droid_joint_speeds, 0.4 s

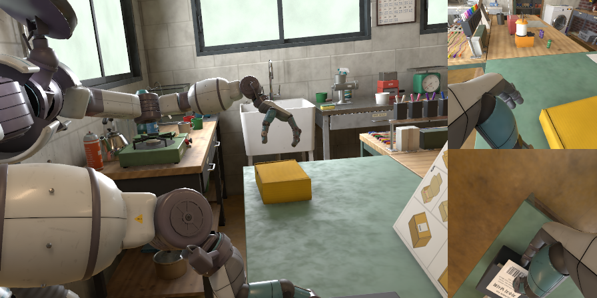R joints 128 105 -117 119 55 -42 -141, 583 -652 897, 95 -17 -25, -25 5 -97, 12, tips 22 35 153, 23 80 155, 9 54 93. L joints 95 51 -59 78 92 -64 20, 863 292 950, -23 -47 -85, -97 17 16, 94, tips 21 0 153, 30 -115 155, 5 -115 155. Torso joints 415. Base. Camera 388 -1119 1280, 17 96 -23, 98 -20 -9

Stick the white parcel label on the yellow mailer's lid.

[0.00, 0.00, 0.00, 0.00, 0.00, 0.00, 0.00, 0.95, -0.002, 0.010, 0.002, 0.001, -0.010, 0.002, -0.002, 0.000, -0.001, 0.00, 0.00, 0.00, 0.00, 0.00, 0.00, 0.00, 0.21, 0.000, 0.000, 0.000, 0.000, 0.000, 0.000, 0.000, 0.000, 0.000, 0.000, 0.000, 0.000, 0.000]
